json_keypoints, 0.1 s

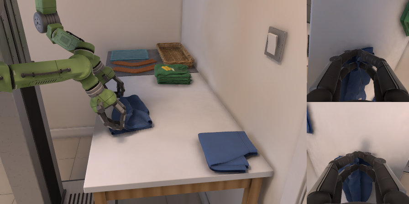R 281 -141 833, 46 1 -89, -89 -3 -46, 0, tips 18 -5 147, 18 4 147, -18 9 145, -18 -7 145. L 276 145 826, 50 14 -86, 83 22 52, 0, tips 19 4 147, 18 -5 147, -18 -8 145, -18 9 146. Base. Camera 308 -971 1336, 11 89 -45, 99 -12 -1
{"right": {"points": [225.3, -141.7, 938.8, 289.9, -140.5, 837.2, 272.2, -141.2, 827.9], "thumb": [18.3, -4.8, 146.6], "index": [18.4, 4.2, 146.8], "middle": [-18.4, 8.8, 144.5], "ring": [-18.4, -6.8, 145.1]}, "left": {"points": [216.0, 128.1, 928.7, 284.2, 146.9, 831.3, 267.7, 142.4, 820.9], "thumb": [18.6, 4.2, 146.9], "index": [18.4, -4.8, 147.0], "middle": [-18.4, -7.8, 144.7], "ring": [-18.4, 9.1, 146.0]}, "base": [0.0, 0.0, 0.000]}

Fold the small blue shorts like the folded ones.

{"right": {"points": [221.0, -142.3, 928.5, 286.2, -141.5, 827.2, 268.6, -142.0, 817.8], "thumb": [18.3, 24.9, 126.4], "index": [18.4, -36.4, 115.2], "middle": [-18.4, -27.5, 119.9], "ring": [-18.4, 30.2, 119.1]}, "left": {"points": [214.0, 127.3, 923.9, 283.4, 146.2, 827.4, 267.1, 141.8, 816.8], "thumb": [18.5, -25.7, 126.9], "index": [18.4, 36.4, 115.2], "middle": [-18.4, 28.5, 119.9], "ring": [-18.4, -30.2, 118.6]}}
